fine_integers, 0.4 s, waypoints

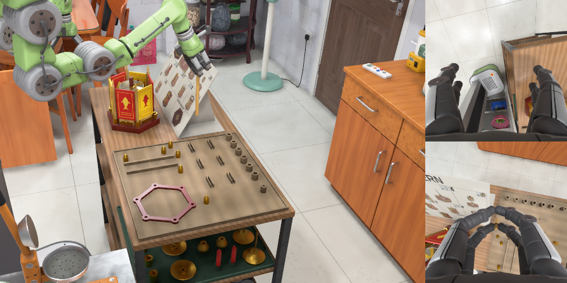R 635 -144 294, 42 -2 -91, -5 -100 0, 0, tips 18 -8 146, 18 5 146, -18 9 147, -18 -10 147. L 373 468 169, 0 0 -100, 89 -46 0, 126, tips 18 74 147, 18 -74 147, -18 -74 147, -18 74 147. Base. Camera -231 -1422 1028, 49 67 -56, 82 -57 4
63521,-14411,29443,30548,-722,6786,0,1820,-764,14618,1842,532,14589,-1842,937,14674,-1842,-972,14667,37262,46756,16893,26811,16336,-81,12610,1842,7400,14657,1842,-7408,14653,-1842,-7408,14653,-1842,7408,14654,0,0,0

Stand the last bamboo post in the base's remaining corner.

58639,13,25362,30117,-2990,6589,0,1820,-512,14523,1842,157,14417,-1842,439,14485,-1842,-476,14481,37320,46777,16866,26822,16337,-78,12610,1842,7401,14657,1842,-7409,14653,-1842,-7409,14653,-1842,7409,14653,9,-5,-2
